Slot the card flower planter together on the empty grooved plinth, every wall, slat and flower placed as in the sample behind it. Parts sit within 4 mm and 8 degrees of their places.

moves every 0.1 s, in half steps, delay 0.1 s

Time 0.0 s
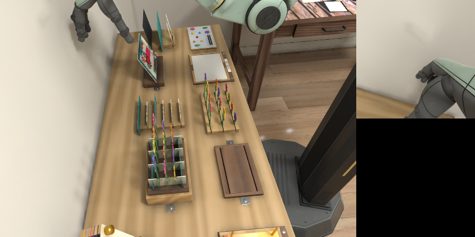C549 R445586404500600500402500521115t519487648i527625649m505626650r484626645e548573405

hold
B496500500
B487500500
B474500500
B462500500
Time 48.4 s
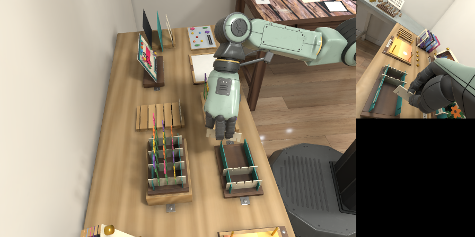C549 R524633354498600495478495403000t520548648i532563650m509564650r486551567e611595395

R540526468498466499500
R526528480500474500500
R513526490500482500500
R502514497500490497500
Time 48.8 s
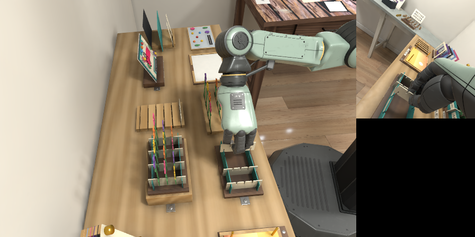C549 R532639348499600495502495400000t520548648i532563650m509564650r486551567e611595393

R500504500
R499500502500500500500
hold
hold
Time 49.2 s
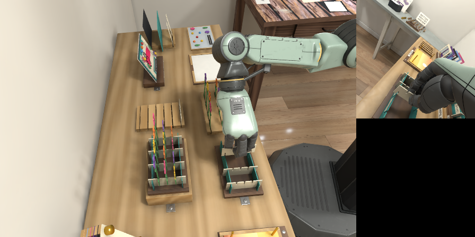C549 R533640347501600495507495400000t520548648i532563650m509564650r486551567e610594393

R500502500500502500500
R500504500500504503500
R502506501
R503510500
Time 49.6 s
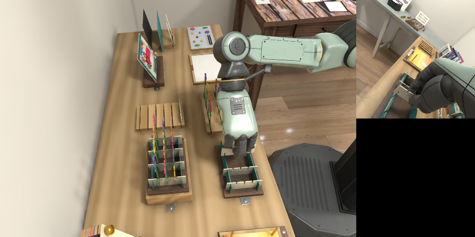C549 R533641347499600495505495400000t520548648i532563650m509564650r486551567e610595393

R500514500
R498516499
R500520500
R500524500
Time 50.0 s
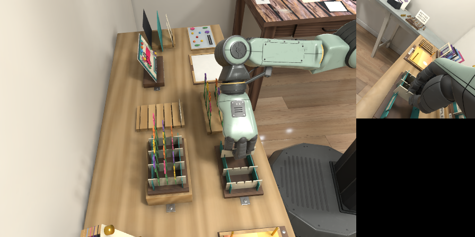C549 R533644347499600495505495400000t520548648i532563650m509564650r486551567e611595393

R500526500
R500526500
R502524501
R500520500
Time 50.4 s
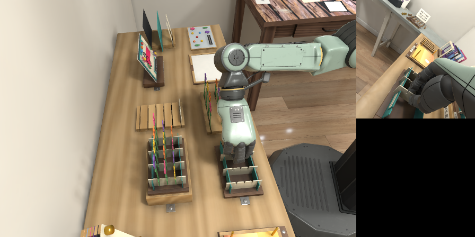C549 R533649347499600495505495400000t520548648i532563650m509564650r486551567e611595393

R500512500
Rt502519493m498489494
hold
hold
R500502500t501510497i498495498m499494497
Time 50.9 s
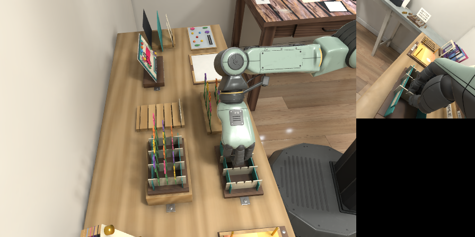C549 R533651347499600495505495400000t519548648i531563650m509564650r486551567e611595393

R500500500t500501500i500501500m501500500
Rt500499500m500501500
Rm500501500
Ri500501500
Rt500499500m500501500
Rt500495500i500505500m500505500r500500501
R500486500t500492500i500507500m500508500r500498506
R500466500500502500500t500494500i499506500m499506500
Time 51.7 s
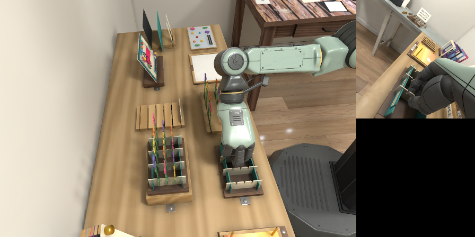C549 R533651347499600495505495400003t519545649i532567650m509567650r486551567e611595393

R494454505500510500500t500498500m499502500r500499506
R486454512500522500500r500499507
R474462520500532500500
R462470526500536500500r500499504
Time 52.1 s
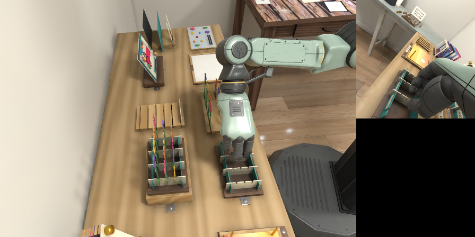C549 R531642348498600495497495400014t519539649i531572650m508572650r487549575e613595394

R457478530498536499500
R453482532498534499500r500500501
R453488532500534500500
R453490534502536501500
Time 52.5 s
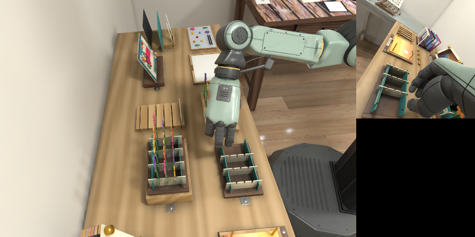C549 R522637355498600495470494405014t519540649i531572650m508572650r487548579e612595396

R455492536502536501500
R456492537500534500500
R457494540500534500500
R458498541502536501500
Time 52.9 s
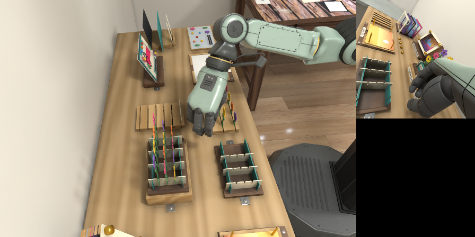C549 R512635363497600496445495416014t519540649i531573650m508572650r487548580e610595397

R463500542502536501500
R466502547500536503500
R469504550500536503500
R472508549500534500500
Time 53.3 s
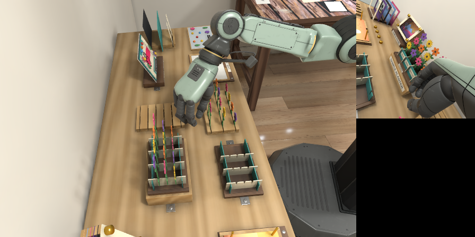C549 R503635373496600496425495435014t519540649i531573650m508572650r487548580e609594398

R474510550500534500500
R475510552502536501500
R478514551502536501500
R481518551502536501500
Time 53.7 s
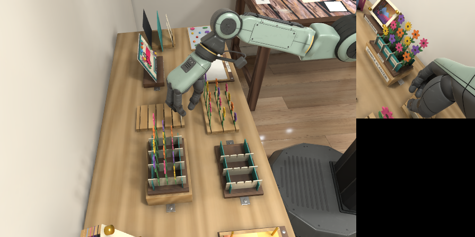C549 R497637384495600497410495457014t519540649i531573650m508572650r487548580e610594400

R482524549502534501500
R483530542502534501500
R487532530500530500500
R493528515500522500500
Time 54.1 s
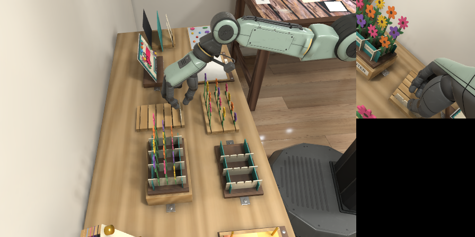C549 R493642395495600499402495483014t519540649i531573650m508572650r487548580e610595401

R499518504502512501500
hold
hold
R500500500
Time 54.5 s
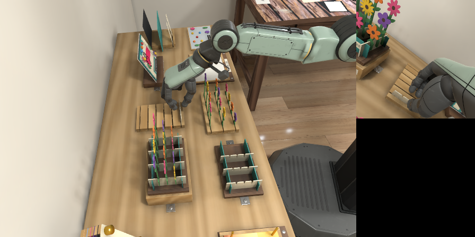C549 R492646397494600499400494493014t519540649i531573650m508572650r487548580e611595400

hold
R500506500
R503512500
R503520500
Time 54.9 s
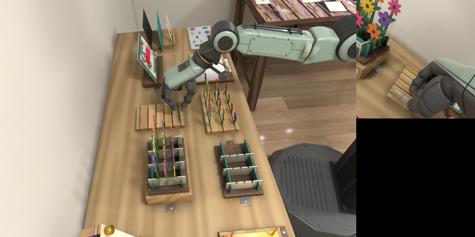C549 R492647397494600500400494493014t519540649i531573650m508572650r487548580e611595400

R502526501t500501500i500499500m500499500
R500524500t500504500i500495500m500496500
R500518500t500505500i500494500m500495500
R500508500t500505500i500494500m500495500
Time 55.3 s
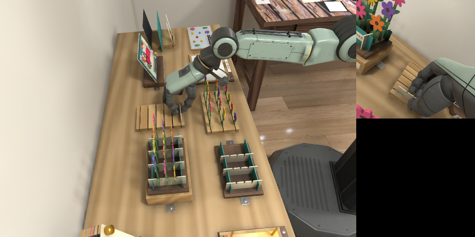C549 R492652397494600499400494493009t519542649i531570650m508570650r487548580e611595400

Rt500505500i500494500m500495500
Rt500505500i500495500m500495500
Rt500503500i500498500m500496500
Rt501506498i499496498m500497498r500500499
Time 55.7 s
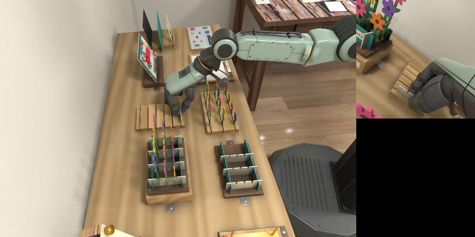C549 R492652397494600499400494493000t519546649i531564651m508565651r487548580e611595400

Rt502514494i498492496m499494496r500500497
R500496500t502521491i497489495m499491494r500500496
R500482500
R502466501r500500497
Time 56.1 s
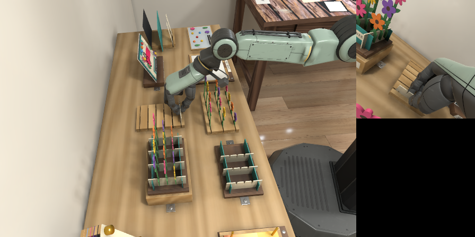C549 R492652397494600500400494493000t519548648i531564650m508564649r487548576e611595400

R504456495500490500500i498489496r500500497
R507454488501476498500r500500497
R512458479501468498500r500501497
R516462469500466500500r500501497
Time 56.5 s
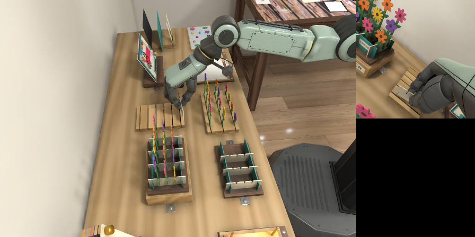C549 R493642395495600500402495482000t519548648i531563650m508564649r487548573e611595401

R519468462498464499500
R520472458498462499500r500501497
R522474456500464500500
R522476456500464500500
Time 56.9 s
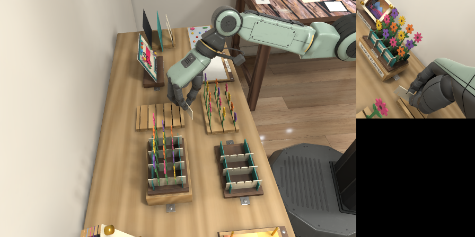C549 R498636387495600498411495456000t519548648i531563650m508564649r487550569e610595401

R524480456498464499500r500502499
R526482457498464499500
R530486458498464499500
R532488459498464499500
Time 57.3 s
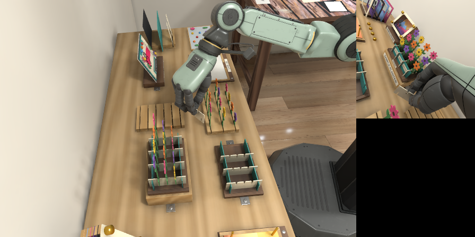C549 R503631377495600497426495433000t519548648i531563650m508564649r487552568e609594400

R536490460498464499500
R538494461500464497500
R541500466500464497500
R543504470498464499500
